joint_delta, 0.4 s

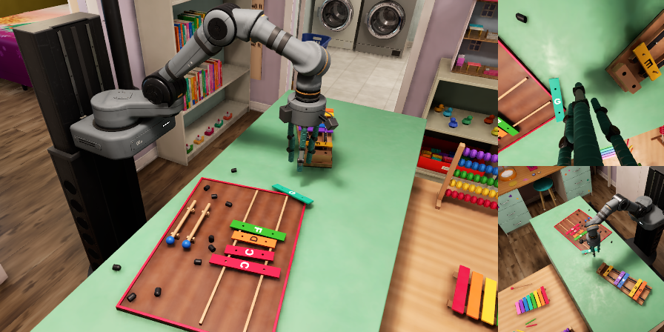R joints -31 26 38 75 -22 79 143, 627 125 78, 1 0 -100, -34 94 0, 44. Torso joints 700. Base. Camera 878 -704 665, -36 73 -58, 89 46 2

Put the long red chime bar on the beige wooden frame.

R568540489531505478412500 B500500500
